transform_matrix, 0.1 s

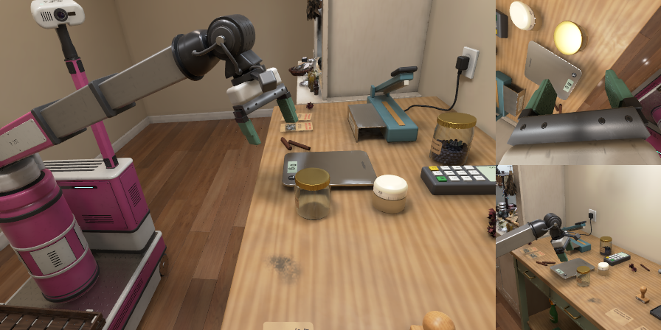R 156 963 182, 9 34 -94, 61 -77 -22, 82. Camera 714 1026 406, -86 -19 -48, -15 98 -11
matrix: 0.790 0.606 0.088 0.156 0.549 -0.765 0.335 0.963 0.271 -0.217 -0.938 0.182; gripper: 0.082

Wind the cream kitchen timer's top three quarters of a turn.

matrix: 0.787 0.612 0.075 0.160 0.559 -0.759 0.334 1.024 0.261 -0.221 -0.939 0.171
